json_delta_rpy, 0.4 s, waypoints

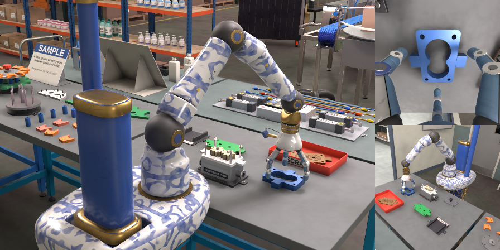R 502 -165 43, 0 0 -100, 87 -49 0, 125, tips 0 -70 147, 61 35 147, -61 35 147. Base. Camera -877 -813 784, 73 57 -36, 62 -79 1

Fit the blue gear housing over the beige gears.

{"arm": {"position": {"x": 0.2, "y": 0.1, "z": -23.5}, "rotation": {"roll": 0.0, "pitch": 0.0, "yaw": -0.5}, "thumb": {"thumb_x": 0.0, "thumb_y": 0.0, "thumb_z": -0.1}, "index": {"index_x": 0.3, "index_y": 0.3, "index_z": -0.1}, "middle": {"middle_x": -0.3, "middle_y": 0.3, "middle_z": -0.1}}, "base": {"forward": -0.1, "left": 0.1, "turn_left": 0.0}}
